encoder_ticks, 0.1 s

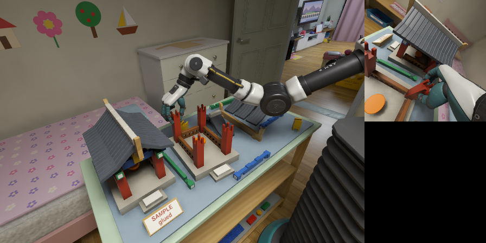R joints 51 12 74 31 -89 -31, 650 -267 156, 1 1 -100, 84 54 1, 22, tips 15 26 124, 23 63 125, 6 64 125, -10 43 56, -22 42 51. Torso joints 296. Base. Camera 541 341 545, 11 -83 -55, -99 -8 -7
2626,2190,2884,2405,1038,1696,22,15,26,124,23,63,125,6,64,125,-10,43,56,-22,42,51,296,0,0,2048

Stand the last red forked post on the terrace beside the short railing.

2618,2188,2877,2405,1049,1691,8,17,46,117,22,53,122,5,54,122,-11,42,56,-21,41,52,295,0,0,2048
